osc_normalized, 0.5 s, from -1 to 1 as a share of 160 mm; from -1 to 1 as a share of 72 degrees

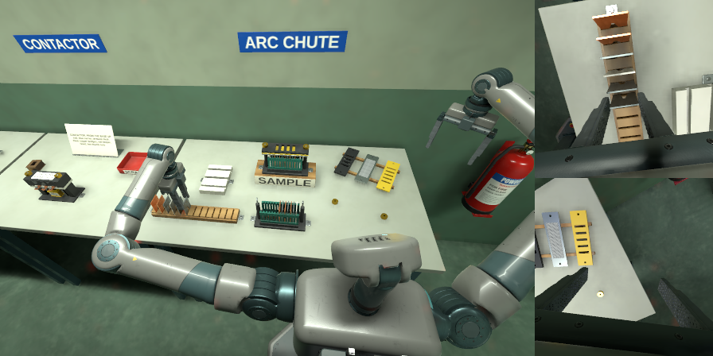R 602 -359 278, 0 0 -100, -58 -81 0, 128. L 442 636 88, 0 0 -100, 100 0 0, 50. Base. Camera -168 157 923, 67 13 -73, 13 -99 -6

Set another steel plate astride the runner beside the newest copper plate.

[0.000, 0.000, 0.000, 0.000, 0.000, 0.000, -1.00, 0.000, -0.008, 0.213, -0.001, 0.001, 0.000, 0.37, 0.000, 0.000, 0.000]
